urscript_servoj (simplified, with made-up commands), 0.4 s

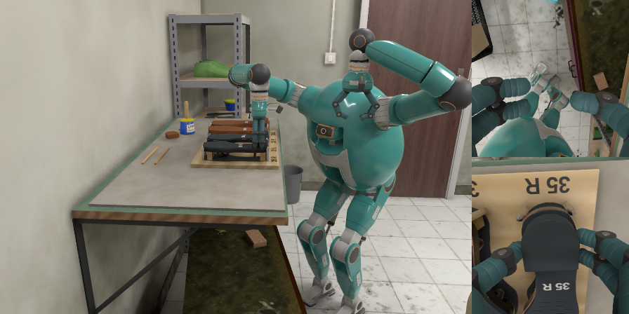R joints 133 43 -78 84 108 -95 23, 516 -7 92, 1 1 -100, 67 74 1, 48, tips 0 -33 145, 12 32 146, -12 32 146. L joints 128 92 -55 116 -54 115 15, 366 272 199, 0 0 -100, 65 -76 0, 35, tips 0 27 130, 12 -26 131, -12 -26 131. Torso joints 372. Base. Camera 1344 944 466, -57 -75 -33, -79 61 -1
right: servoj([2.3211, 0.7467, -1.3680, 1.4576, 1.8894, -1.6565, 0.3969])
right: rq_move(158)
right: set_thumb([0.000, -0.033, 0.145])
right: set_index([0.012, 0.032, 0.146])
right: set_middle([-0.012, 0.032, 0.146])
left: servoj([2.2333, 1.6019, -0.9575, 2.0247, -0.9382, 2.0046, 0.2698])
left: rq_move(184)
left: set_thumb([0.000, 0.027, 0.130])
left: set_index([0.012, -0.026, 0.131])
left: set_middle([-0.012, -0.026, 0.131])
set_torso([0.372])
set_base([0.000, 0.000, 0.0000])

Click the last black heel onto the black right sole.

right: servoj([2.3187, 0.7407, -1.3694, 1.4513, 1.8914, -1.6640, 0.3948])
right: rq_move(189)
right: set_thumb([0.000, -0.001, 0.133])
right: set_index([0.012, 0.006, 0.139])
right: set_middle([-0.012, 0.006, 0.138])
left: servoj([2.2356, 1.6007, -0.9568, 2.0217, -0.9378, 2.0072, 0.2699])
left: set_thumb([0.000, 0.026, 0.130])
left: set_index([0.012, -0.025, 0.131])
left: set_middle([-0.012, -0.025, 0.131])
set_base([0.000, 0.000, 0.0002])
